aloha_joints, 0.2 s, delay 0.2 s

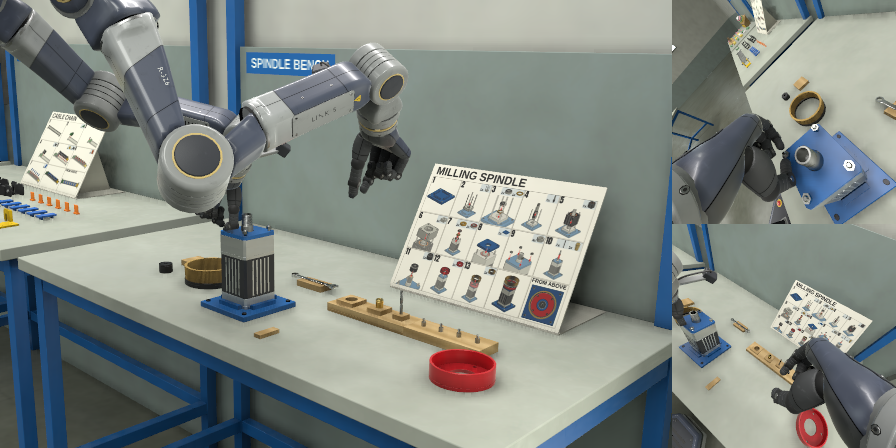R joints 77 40 -55 88 68 -84 -21, 464 -350 1152, -8 33 -94, 96 26 1, 12, tips 15 28 125, 15 66 125, 6 44 74, -10 40 66, -21 39 60. L joints -11 51 -72 52 26 -108 141, 475 31 1012, 0 0 -100, -13 -99 0, 6, tips 17 -32 106, 18 -63 107, 6 -43 74, -10 -40 66, -21 -39 60. Torso joints 843. Base. Camera -478 -1222 1382, 70 68 -22, 70 -71 1
[-0.184, 0.888, -1.255, 0.901, 0.461, -1.878, 2.469, 0.06, 0.017, -0.032, 0.106, 0.018, -0.063, 0.107, 0.006, -0.043, 0.074, -0.010, -0.040, 0.066, -0.021, -0.039, 0.060, 1.350, 0.697, -0.968, 1.538, 1.181, -1.469, -0.359, 0.12, 0.015, 0.028, 0.125, 0.015, 0.066, 0.125, 0.006, 0.044, 0.074, -0.010, 0.040, 0.066, -0.021, 0.039, 0.060, 0.843, 0.000, 0.000, 0.000]

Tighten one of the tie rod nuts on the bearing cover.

[-0.183, 0.886, -1.256, 0.894, 0.458, -1.869, 2.465, 0.04, 0.018, -0.033, 0.106, 0.018, -0.060, 0.107, 0.006, -0.043, 0.073, -0.010, -0.040, 0.065, -0.021, -0.038, 0.060, 1.350, 0.697, -0.968, 1.538, 1.181, -1.469, -0.359, 0.12, 0.015, 0.028, 0.125, 0.015, 0.066, 0.125, 0.006, 0.044, 0.075, -0.010, 0.040, 0.066, -0.021, 0.039, 0.059, 0.843, 0.000, 0.000, 0.000]
